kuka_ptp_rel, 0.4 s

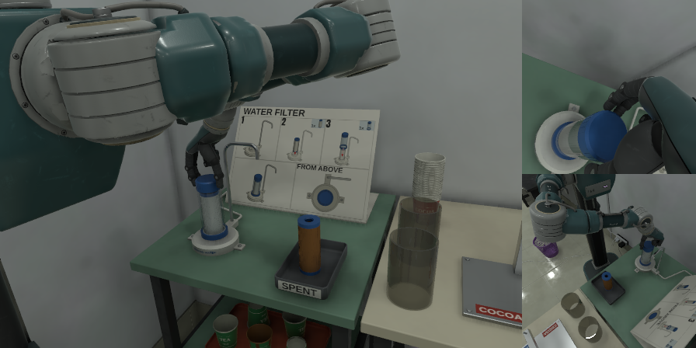R joints 93 16 -108 106 87 -44 1, 408 139 167, 0 -14 -99, 3 99 -14, 66, tips 15 6 125, 23 87 125, 6 87 126, -10 41 66, -22 39 59. Torso joints 719. Camera -128 -504 499, 70 62 -37, 64 -76 -7

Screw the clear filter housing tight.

PTP_REL {A1 -11.08, A2 -3.60, A3 12.84, A4 -12.29, A5 15.50, A6 -21.64, A7 -52.17}
GRIP(65.8)
SET_torso({t1 3.6})
